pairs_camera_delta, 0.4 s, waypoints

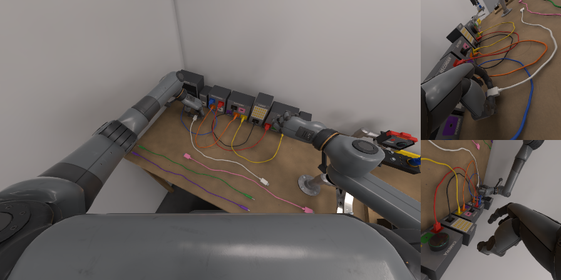R 276 -77 507, 18 -57 80, -98 -19 9, 29, tips 25 14 124, 27 85 125, 6 35 77, -12 33 68. L -77 -126 775, 4 55 83, -99 -5 9, 6, tips 17 -29 107, 25 -59 109, 6 -45 65, -13 -42 58. Base. Head 0 58. Camera 1427, 0 -53 -85

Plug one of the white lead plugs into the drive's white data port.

R: position x=-99 y=+4 z=+41 rotation rx=-0.3 ry=-2.3 rz=-3.7 grip=-1 thumb thumb_x=+0 thumb_y=+0 thumb_z=+0 index index_x=+0 index_y=+0 index_z=+0 middle middle_x=+0 middle_y=+0 middle_z=+0 ring ring_x=+0 ring_y=+0 ring_z=-1 | L: position x=+2 y=-43 z=-79 rotation rx=+0.2 ry=-0.8 rz=-0.7 grip=-6 thumb thumb_x=+2 thumb_y=-12 thumb_z=-5 index index_x=-1 index_y=+11 index_z=-6 middle middle_x=+0 middle_y=+0 middle_z=-2 ring ring_x=+0 ring_y=-1 ring_z=-1 | base forward=+0 left=+0 turn_left=+0.0
